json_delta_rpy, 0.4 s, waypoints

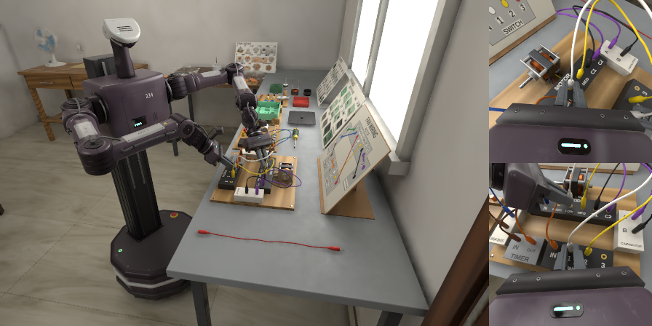R 501 124 67, 51 49 -70, 70 -72 0, 10. L 595 219 66, 64 -32 -70, -45 -89 0, 10. Base. Camera 1164 -607 657, -55 67 -50, 78 63 -1

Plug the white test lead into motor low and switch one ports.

{"right": {"position": {"x": -0.4, "y": -0.2, "z": -11.8}, "rotation": {"roll": 0.0, "pitch": 0.1, "yaw": 0.0}, "grip": 0.00}, "left": {"position": {"x": 0.4, "y": -0.2, "z": -11.1}, "rotation": {"roll": 0.1, "pitch": 0.2, "yaw": 0.0}, "grip": 0.00}, "base": {"forward": 0.1, "left": 0.0, "turn_left": 0.0}}
